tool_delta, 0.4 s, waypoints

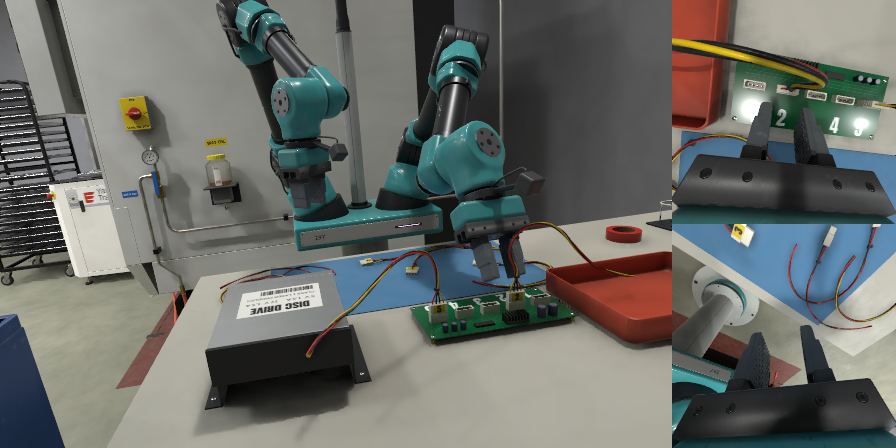R -69 152 779, -1 100 0, -61 0 -80, 36. L 217 239 541, 6 85 -52, -99 -1 -12, 27. Camera 1142, -3 26 97, 99 11 0

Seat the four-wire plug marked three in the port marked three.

R558481556500501447500 L500500500
